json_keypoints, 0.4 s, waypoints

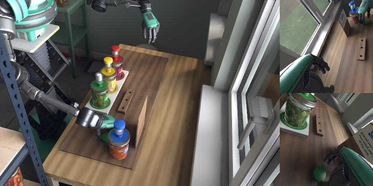R 527 -362 53, 2 3 -100, 50 87 3, 53, tips 15 13 125, 24 81 126, 6 81 126, -10 40 66, -22 39 60. L 578 160 269, 0 0 -100, -70 71 0, 38, tips 15 -20 124, 24 -73 125, 6 -73 125, -10 -40 66, -21 -39 60. Base. Camera 806 -1078 963, -14 74 -65, 97 25 7
{"right": {"points": [525.1, -365.5, 173.0, 509.1, -393.5, 51.9, 545.4, -330.5, 54.3], "thumb": [15.2, 13.0, 124.6], "index": [23.7, 80.9, 125.8], "middle": [5.9, 80.7, 125.6], "ring": [-10.0, 40.1, 66.1], "little": [-21.7, 39.3, 59.5]}, "left": {"points": [578.0, 160.0, 388.5, 557.9, 180.7, 268.5, 598.7, 139.3, 268.6], "thumb": [14.8, -20.1, 124.2], "index": [23.6, -73.1, 125.5], "middle": [6.1, -73.2, 125.3], "ring": [-10.0, -40.1, 65.7], "little": [-21.0, -39.2, 59.9]}, "base": [0.0, 0.0, 0.000]}

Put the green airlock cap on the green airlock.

{"right": {"points": [527.4, -365.0, 144.4, 511.5, -393.2, 23.3, 547.6, -330.4, 25.6], "thumb": [15.2, 13.1, 124.6], "index": [23.7, 81.1, 125.8], "middle": [5.9, 80.9, 125.7], "little": [-21.4, 39.4, 59.7]}, "left": {"points": [578.2, 159.9, 388.4, 557.8, 180.9, 268.4, 598.9, 139.1, 268.5], "thumb": [14.9, -20.6, 124.2], "index": [23.6, -73.6, 125.5], "middle": [6.1, -72.5, 125.2], "ring": [-10.1, -39.8, 65.1], "little": [-20.6, -39.1, 60.0]}}
